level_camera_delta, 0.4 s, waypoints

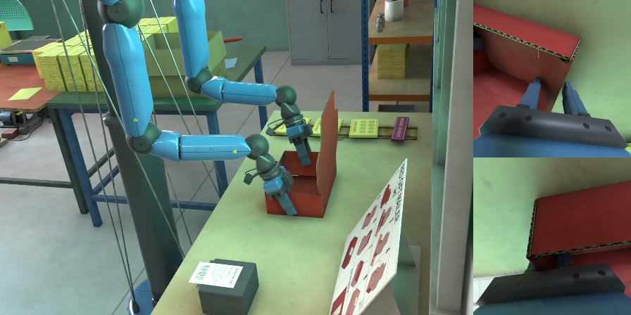R 54 903 1333, 39 91 -12, 29 1 96, 20. L 128 871 1558, 23 89 -39, 29 32 90, 43. Base. Camera 925, -6 47 88, 99 12 0

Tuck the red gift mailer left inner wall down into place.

R501507499500500499499 L501525510530499480457 B500500500
